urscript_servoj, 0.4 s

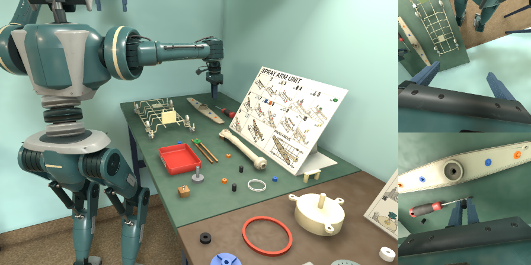R joints 91 63 -104 72 -86 77 -114, 504 -474 72, 1 -1 -100, 84 54 0, 12. L joints 141 3 -93 65 -42 111 -109, 351 -27 493, 0 2 -100, -1 100 2, 110. Torso joints 387. Base. Camera -817 -623 466, 89 16 -42, 17 -98 0
servoj([1.5956, 1.0944, -1.8195, 1.2547, -1.5022, 1.3526, -1.9915]) # right
rq_move(227) # right
servoj([2.4694, 0.0519, -1.6157, 1.1350, -0.7274, 1.9367, -1.9098]) # left
rq_move(0) # left
set_torso([0.387])
set_base([0.000, 0.000, 0.0000])

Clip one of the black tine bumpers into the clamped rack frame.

servoj([1.6030, 1.0194, -1.8093, 1.4959, -1.5478, 1.3587, -1.6727]) # right
rq_move(255) # right
servoj([2.4653, 0.0592, -1.6172, 1.1548, -0.7288, 1.9245, -1.9036]) # left
set_torso([0.391])
set_base([0.000, 0.000, 0.0003])
